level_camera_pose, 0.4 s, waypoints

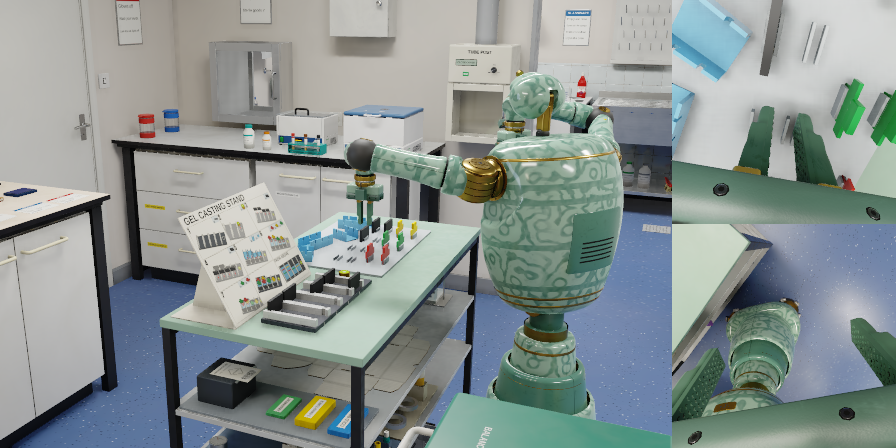R 598 505 2466, 0 100 0, 86 0 50, 110. L 93 650 2293, 1 100 -1, 91 -1 -40, 19. Base. Camera 741, 0 28 96, 100 0 0
R649626866500600500586500550110 L523662823501600499591499460019 B500500500

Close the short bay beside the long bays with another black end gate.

R650626866500600500586500550110 L525665841501600500592500460019
